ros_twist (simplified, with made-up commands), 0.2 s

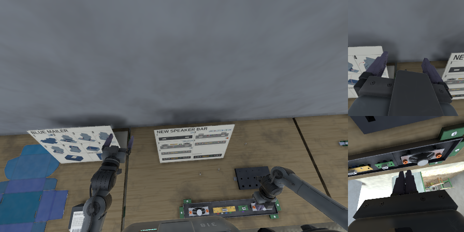R -30 -476 81, -61 0 -79, 0 -100 0, 8. L 371 252 312, 89 -6 -46, -15 -98 -14, 94. Base. Head -4 68. Camera 217 -4 945, 38 -3 -93, -7 -100 0

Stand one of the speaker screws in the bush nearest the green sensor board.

right_twist: {linear: {x: -0.002, y: 0.003, z: -0.056}, angular: {x: 0.00, y: 0.00, z: 0.00}}
right_gripper: {position: 0.000}
left_twist: {linear: {x: 0.000, y: 0.000, z: 0.000}, angular: {x: 0.00, y: 0.00, z: 0.00}}
left_gripper: {position: 0.094}
cmd_vel: {linear: {x: 0.000, y: 0.000}, angular: {z: 0.00}}
head: {pan: 0.00, tilt: 0.00}
